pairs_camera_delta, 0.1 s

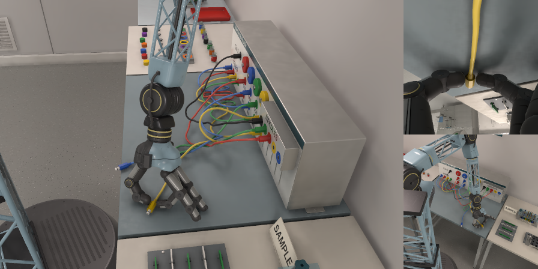R -125 182 912, -11 97 24, 95 17 -26, 16, tips 0 -21 157, 30 125 157, 0 18 160, -30 125 157. Camera 1566, 3 -79 -62

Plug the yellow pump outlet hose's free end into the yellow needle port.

position x=+0 y=+2 z=+1 rotation rx=+0.0 ry=-0.3 rz=+0.5 grip=-6 thumb thumb_x=+0 thumb_y=+1 thumb_z=+1 index index_x=+0 index_y=+0 index_z=+0 middle middle_x=+0 middle_y=-5 middle_z=+0 ring ring_x=+0 ring_y=+0 ring_z=+0
